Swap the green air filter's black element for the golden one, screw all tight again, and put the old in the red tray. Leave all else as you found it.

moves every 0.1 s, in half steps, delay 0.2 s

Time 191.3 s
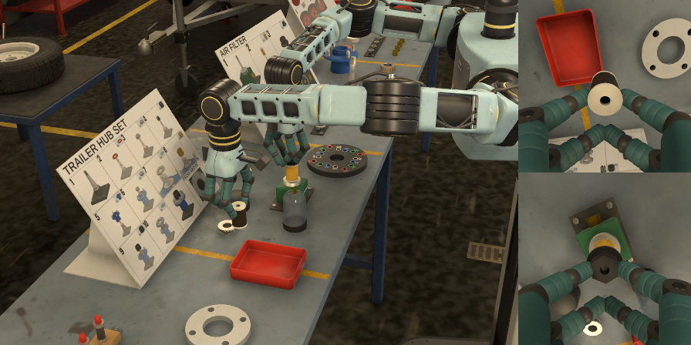C530 R505695608500600500566500425018t518483630i519517631m481505627r481495627e553626666 L476678532500600500452500412022t518519631i519481630m481495625r481505625e547615503

R503496527502654501500e507488513 Li502536480
R509498528500654500500e506486515 Li502536479
R513498526500654500500t501517493e507484516 Li502536479
R520498522500654500500e507484516 Li502536480
R523498520500654500500i500474487m500488493r500512493e508480514 Li502536480
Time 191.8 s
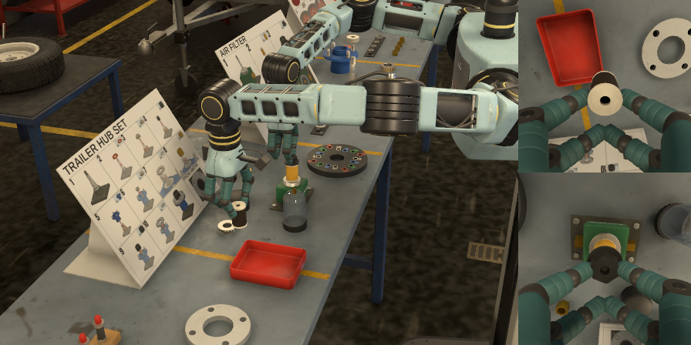C530 R504695613500600500464500407018t518484630i519518631m481505627r481495627e554623668 L476678532500600500452500412022t518519631i519481630m481495625r481505625e547615503

R526498515500654500500e509478512 Li502536480
R527498508500654500500e508476507 Li502536479
R530498503500654500500e507478504 Li502536479
R529498498500654500500e506474497 Li502536480
R527498492500654500500e505476491 Li502536480
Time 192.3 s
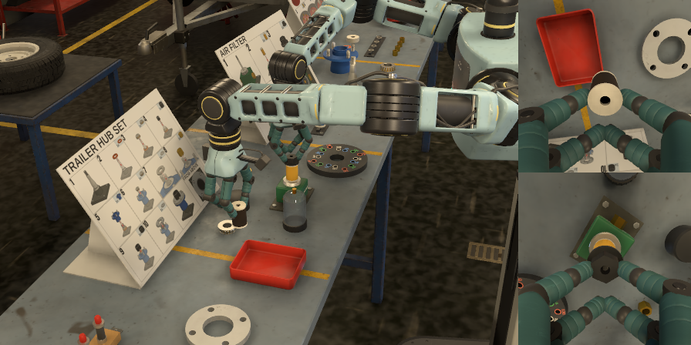C530 R508695616500600500401500488018t519484630i519518631m481505627r481494627e556618671 L476678532500600500452500412022t518519631i519481630m481495625r481505625e547615503

R524498486500652500500e504474484 Li502536480
R521498482500654500500e504476481 Li502536479
R516498479500654500500e501476473 Li502536479
R512498479500650500500e500478470 Li502536480
R506498481500630500500e500480470 Li502536480
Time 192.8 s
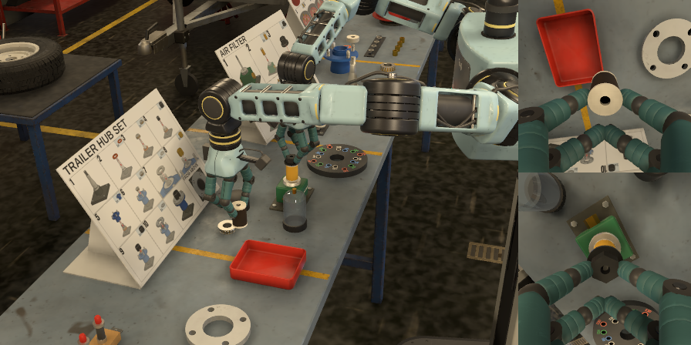C530 R513695613500600500443500582018t519484630i519518631m481505627r481494627e558613670 L476678532500600500452500412022t518519631i519481630m481495625r481505625e547615503

R504498484499604502500t500512495i501480491m500491495r500509495e500484475 Li502536480
R503498490499568502500t500504499i500493498m500497499r500503499 Li502536479
R502498497t500499500i500501500m500501500r500499500 Li502536479
R502498501500510500500t500497500i500503500m500503500r500497500 Li502536480
R503498504500490500500t500495500i500505500m500505500r500495500 Li502536480
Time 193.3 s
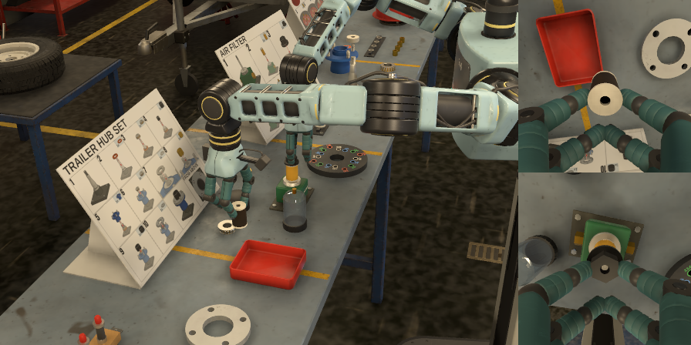C530 R514695610500600500517500599020t519483631i519518631m481506627r481494627e558608665 L476678532500600500452500412022t518519631i519481630m481495625r481505625e547615503

R503498506500464500500t500491500i500509500m500514502r500487502 Li502536480
R502498513500436500500t500493500i500506500m500515503r500485503 Li502536480
R501498519500404500500t500497500i500503500m500513503r500487503e499518522 Li502536480
R498500524500378500500m500508502r500492502e499522527 Li502536480
R494500524500360500500e497526526 Li502536479
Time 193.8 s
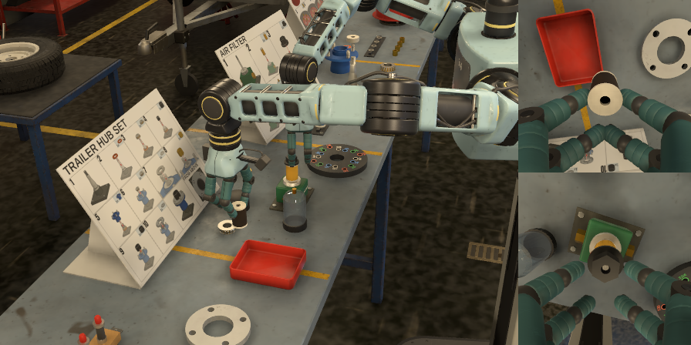C530 R514695611500600500497500600037t519474631i519526631m481519629r481481629e558609666 L476678532500600500452500412022t518519631i519481630m481495625r481505625e547615503

R490500522500352500500r500497501e496530523 Li502536479
R487500520500350500500e495530518 Li502536480
R482498515500350500500m500501500e493532512 Li502536480
R480498512500350500500e491532504 Li502536480
R478498506500350500500e491530500 Li502536480
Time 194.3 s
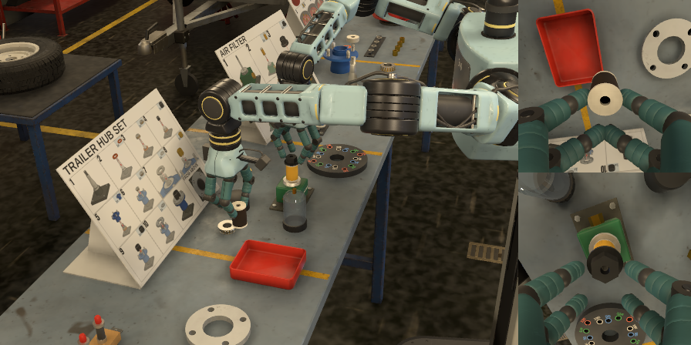C530 R511695615500600500415500553036t519474631i519527631m481525631r481474631e558614671 L476678532500600500452500412022t518519631i519481630m481495625r481505625e547615503

R478500502500348500500e490532494 Li502536480
R480500495500348500500e489526487 Li502536480
R481500489500348500500e489524482 Li502536480
R483500486500350500500e488526480 Li502536479
R487498482500350500500e490524481 Li502536480
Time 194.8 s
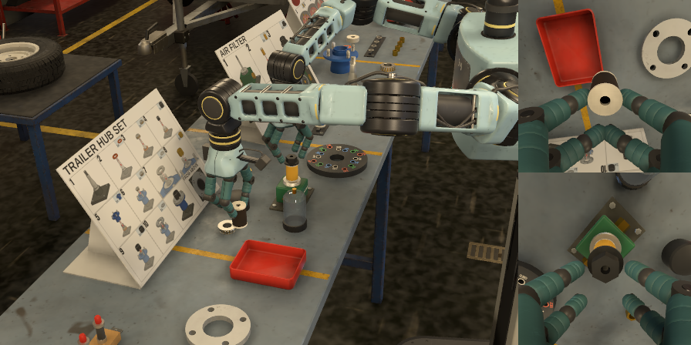C530 R507695615500600500413500452036t519474631i519527631m481526631r481474631e556619671 L476678532500600500452500412022t518519631i519481630m481495625r481505625e547615503

R491500479500350500500e492524482 Li502536480
R497498477500348500500e491520479 Li502536480
R502500476500348500500e493516480 Li502536480
R507498479499350502500e493516487 Li502536480
R512500479499350502500e494516490 Li502536480
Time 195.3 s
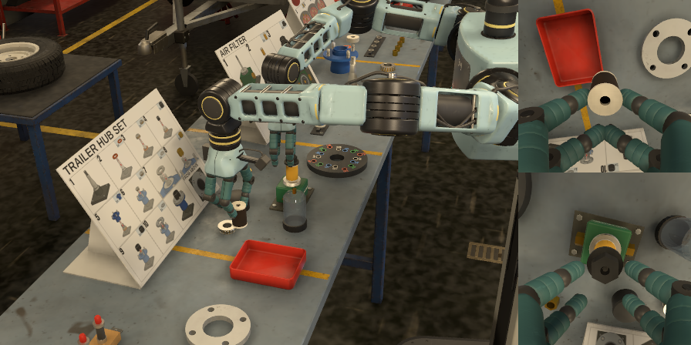C530 R504695611500600501500501400036t519474631i519527631m481526631r481474631e554624667 L476678532500600500452500412022t518519631i519481630m481495625r481505625e547615503

R518498480500350500500e497514494 Li502536480
R520498484500348500500e497510496 Li502536480
R525498489500348500500e499508502 Li502536480
R526500494500352500500e501506507 Li502536480
R524500498500370500500e503504511 Li502536480
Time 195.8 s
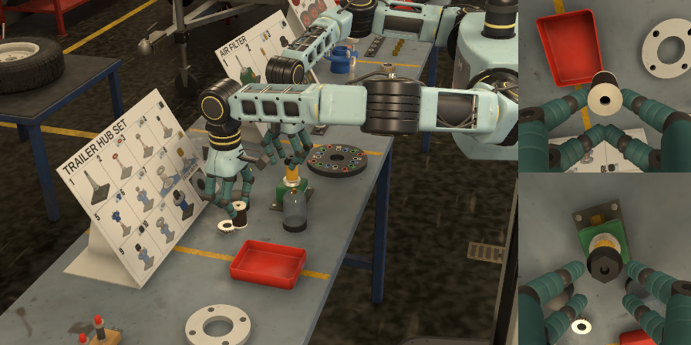C530 R506695607500600500587500451036t519474631i519527631m481526631r481474631e553626666 L476678532500600500452500412022t518519631i519481630m481495625r481505625e547615503

R521498500500392500500t500505500i500494500m500495500r500506500 Li502536480
R514498503500426500500t500504500i500496500m500497500r500503500 Li502536480
R510498503500458500500t500510497i500484495m500485496r500516495 Li502536480
R505500503500480500500t500504500i500495500m500496500r500505500 Li502536480
Rt500503501i500497501m500497501r500503501 Li502536480
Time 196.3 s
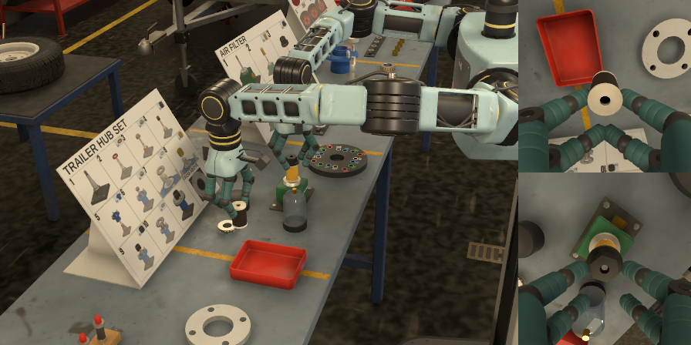C530 R510695606500600500596500528028t519478631i519522631m481523631r481478631e554627668 L476678532500600500452500412022t518519631i519481630m481495625r481505625e547615503

Rt500497501i500503501m500499502r500500502 Li502536480
Rr500502501 Li502536480
Rt500507498i500489497m500492497r500509497 Li502536480
Rt500518494i500474490m500479490r500522490 Li502536480
R503498502t500525489i500464480m500469481r500532480 Li502536480
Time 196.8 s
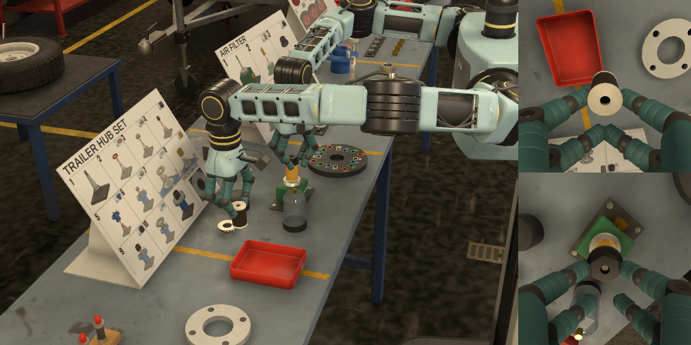C530 R510695606500600500594500533025t519479631i519521631m481516631r481485631e554627668 L476678532500600500452500412022t518519631i519481630m481495625r481505625e547615503

R502498501500506500500t500523489i500464479 Li502536480
R499498502500528500500i500465480m500478486r500522486 Li502536480
R493498501500558500500t500522490i500466481m500479488r500520487 Li502536480
R487498502500594500500m500480488e498496487 Li502536480
R482498504499622502500t500521490i500467482r500519488e497494485 Li502536480
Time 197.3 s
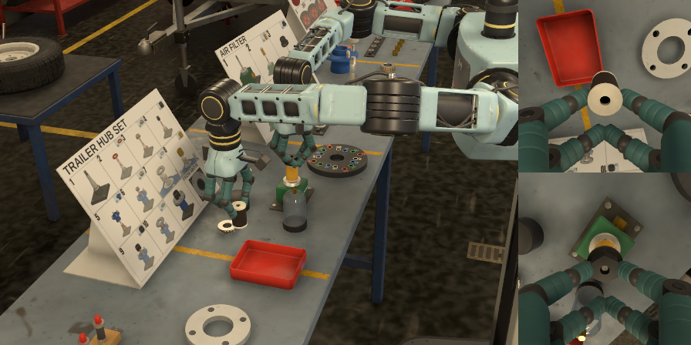C530 R510695606500600500597500526018t519484630i519517631m481506626r481496626e554627668 L476678532500600500452500412022t518519631i519481630m481495625r481505625e547615503

R482498508499640502500t500521491i500468483m500481489e498492487 Li502536480
R482498513499648502500t500520491r500518489e497496489 Li502536480
R483498518500650500500m500482489e500496496 Li502536480
R487498523500650500500e499494497 Li502536480
R491498525500650500500i500469484m500482490e503492504 Li502536480
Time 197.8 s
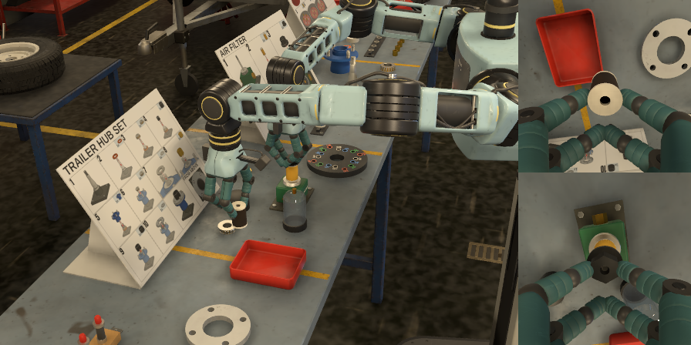C530 R506695607500600500581500442018t519484630i519517631m481506627r481495627e553626666 L476678532500600500452500412022t518519631i519481630m481495625r481505625e547615503

R497498526500650500500e503488506 Li502536480
R501498526502650501500 Li502536480
R508498527500650500500t500519492m500483490r500517490 Li502536480
R513498526500650500500i500470484e506488517 Li502536480
R517498523500650500500i500470485e507482516 Li503536480
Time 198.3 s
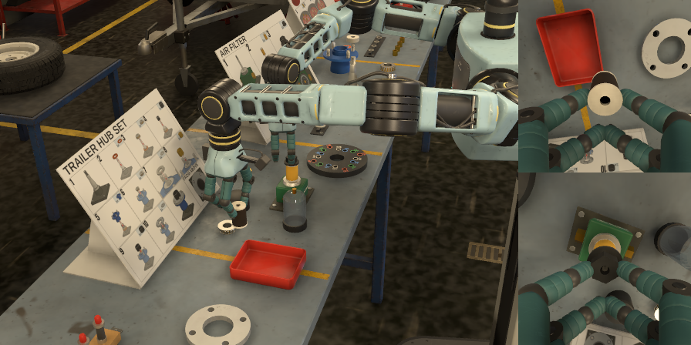C530 R504695611500600500489500401018t519484630i519517631m481506627r481495627e554624667 L476678532500600500452500412022t518519631i519481630m481495625r481505625e547615503

R521498521500650500500e508478514 Li503536480
R525498516500650500500e508478511 Li503536480
R526498510500650500500e509478509 Li503536480
R528498507500650500500t500518493m500484491r500516491e507478504 Li503536480
R528498499500650500500e505478498 Li503536480
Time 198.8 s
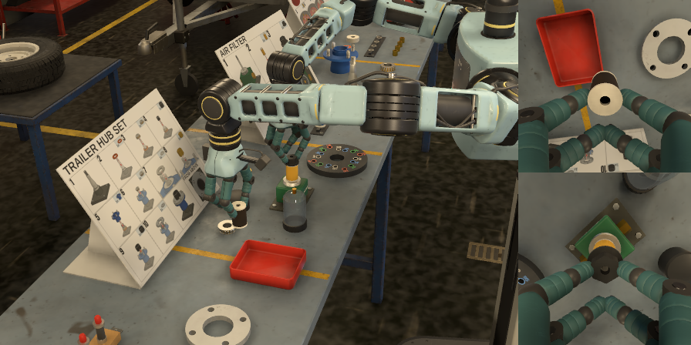C530 R507695615500600500408500461018t519484630i519518631m481506627r481495627e556620671 L476678532500600500452500412022t518519631i519481630m481495625r481505625e547615502

R528498495500650500500e506476494 Li503536480
R526498490498650499500i500471486m500485492r500515491e504476489 Li503536480
R521498487498650499500t500517493i500472486m500486492r500515492e503476483 Li503536480
R519498483498650499500t500516493i500473487r500514492e501476478 Li503536480
R513498480500646500500m500487493e499478472 Li503536480
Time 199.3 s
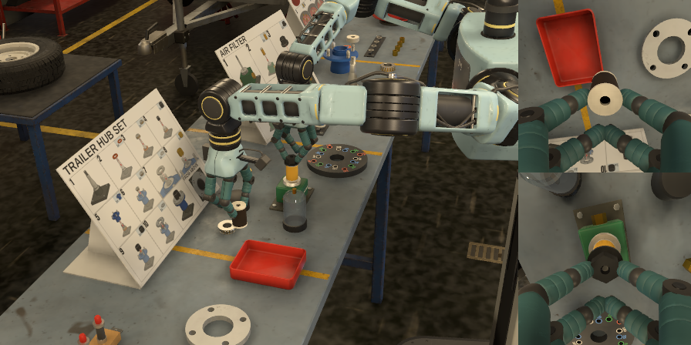C530 R512695615500600500420500561018t519484630i519518631m481506627r481495627e558615671 L476678532500600500452500412022t518519631i519481630m481495625r481505625e547615503

R511498481500632500500t500516494r500513493e499482472 Li503536480
R507498483500612500500e499486472 Li503536480
R504498489500586500500e499490477 Li503536480
R503498490500562500500 Li503536480
R503498495500538500500i499474488 Li503536480
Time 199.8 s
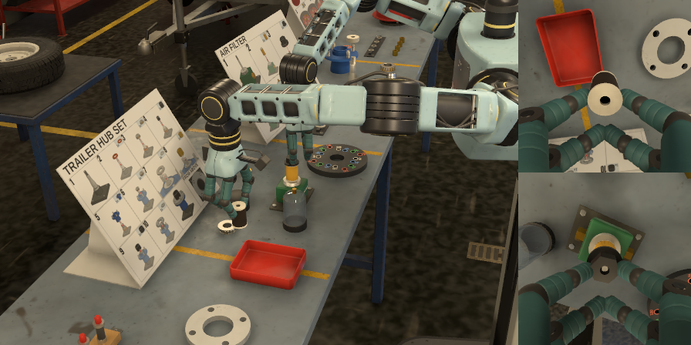C530 R513695611500600500500500600018t517483630i519518631m481506627r481495627e558610667 L476678532500600500452500412022t518519631i519481630m481495625r481505625e547615503

R504498497i499474488m500488493 Li503536480
Rt502516493i499474488m500488494r500512493 Li503536480
Rt502516494i499474488m500489494r500512494 Li503536480
Ri499474488 Li503536480
Rt502515494i498474488 Li503536480
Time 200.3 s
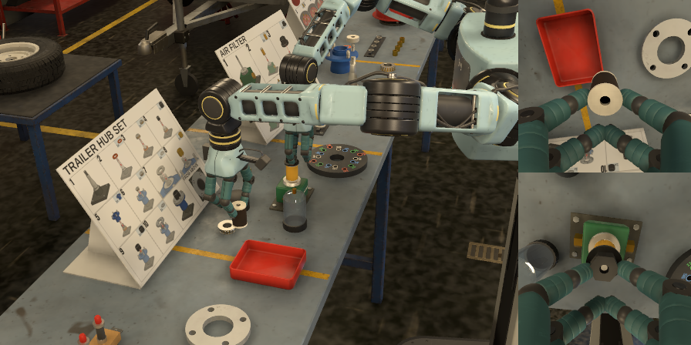C530 R514695610500600500521500598019t517483631i519518631m481506627r481495627e558609664 L476678532500600500452500412022t518519631i519481630m481495625r481505625e547615503

Rt501508497i499487495m500494497r500506497 Li503536480
Rt499500500i500501500m500500501r500500499 Li503536480
Rt499498500i500502500m500502500r500498500 Li503536480
Rt500496500i500504500m500504500r500496500 Li503536480
Rt501489500i500509500m500514501r500486502 Li503536480
Rt501479500i500520499m500525503r500474503 Li503536480
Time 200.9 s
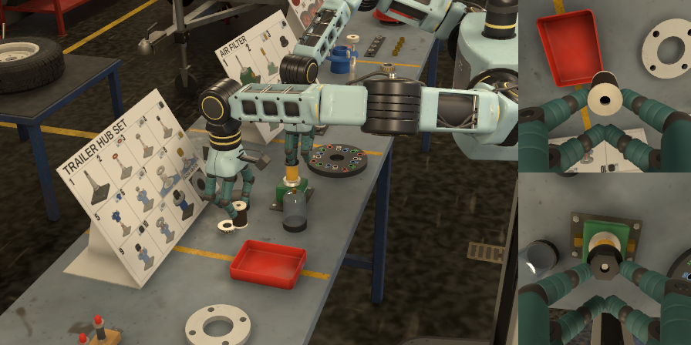C530 R514695610500600500522500598024t517481631i519521631m481508628r481493627e558609664 L476678532500600500452500412022t518519631i519481630m481495625r481505625e547615503

R503498502t501485500i500514499m500524503r500476503 Li503536480
Rt501492500m500517502r500482502 Li503536480
R503498502i500502500m500509501 Li503536480
Li503536480
Rm500503500 Li503536480
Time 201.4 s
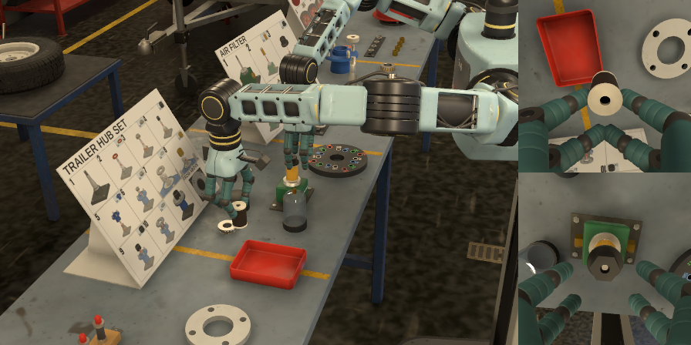C530 R514695610500600500522500598058t518463631i519537631m481533631r481467631e558609664 L476678532500600500452500412022t518519631i519481630m481495625r481505625e547615503

Li503536480
R503490502r500499500 Li503536480
R503472502 Li503536480
R502458501500482500500 Li503536480
R503454499500446500500 Li503536480
R501460494500412500500e499504506 Li503536480
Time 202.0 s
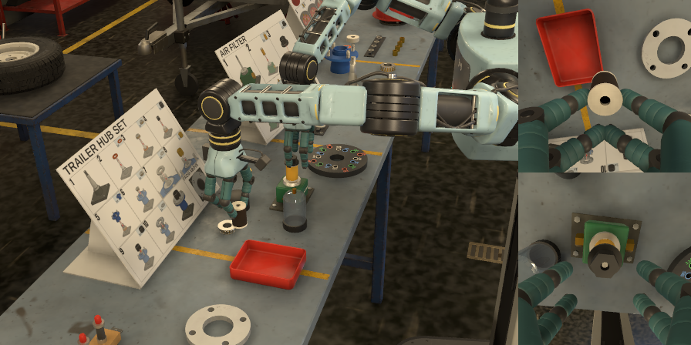C530 R514692610500600500522500598058t518463631i519538631m481537631r481464631e558608665 L476678532500600500452500412022t518519631i519481630m481495625r481505625e547615503

R501470487500390500500e495512502 Li503536480
R499478477500380500500e490518490 Li503536480
R498486467500378500500e485526482 Li503536480
R496492461500376500500e484528475 Li503536480
R496498459500376500500e483528470 Li503536480
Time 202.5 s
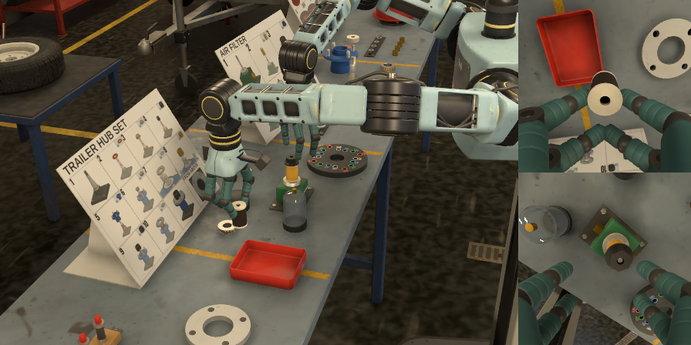C530 R513686607500600500458500591058t518463631i519538631m481537631r481463631e558608666 L476678532500600500452500412022t518519631i519481630m481495625r481505625e547615503

R494498458498376499500e485526466 Li503536480
R495498456498376499500 Li503536480
R495500456498376499500 Li503536480
R495500456499376502500 Li503536480
R495500456499378502500e489528462 Li503536480
